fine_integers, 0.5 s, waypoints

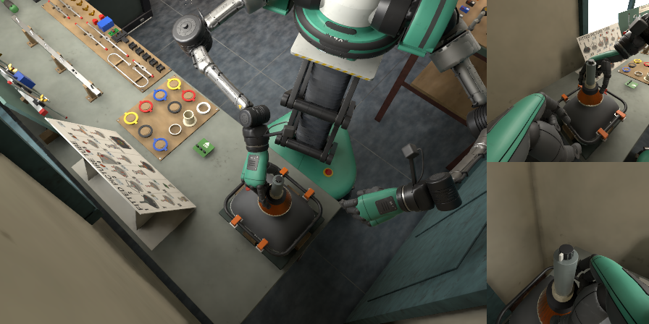R 556 6 197, 2 52 -85, 100 -4 0, 44, tips 16 6 125, 15 87 126, 7 44 66, -10 42 59, -22 41 53. L 512 198 265, -30 -37 -88, -78 62 1, 21, tips 15 -21 125, 15 -72 125, 6 -43 74, -10 -40 66, -21 -39 60. Base. Camera 932 95 1152, -40 -19 -90, -42 91 0
55571,611,19674,-19535,-18753,-5551,4406,1572,632,12476,1527,8682,12567,655,4394,6617,-1016,4193,5854,-2224,4115,5298,51205,19753,26538,11683,-24065,2868,2145,1502,-2108,12472,1510,-7187,12506,595,-4319,7442,-971,-4042,6612,-2140,-3880,5964,0,0,0

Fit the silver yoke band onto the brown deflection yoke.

55572,-940,20446,-19257,-18981,-5472,4408,1472,632,12476,1529,8713,12564,654,4340,7397,-1012,4072,6435,-2161,3995,5813,51209,19754,26540,11683,-24065,2869,2136,1512,-2084,12454,1489,-7185,12501,572,-4334,7381,-974,-4048,6620,-2102,-3928,5925,10,15,3
